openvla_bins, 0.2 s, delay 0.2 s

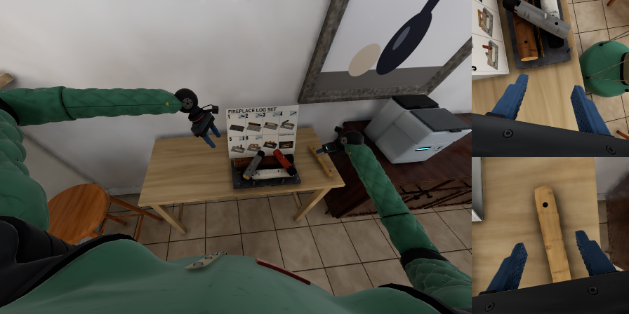R 519 -38 964, -11 20 97, 97 -20 15, 64. L -94 -77 742, 45 64 62, -29 76 -58, 57. Base. Head 9 52. Camera 1605, 0 -61 -79

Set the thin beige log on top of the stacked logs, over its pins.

130 143 133 128 128 128 149 128 128 128 128 128 128 131 128 128 128 128 128
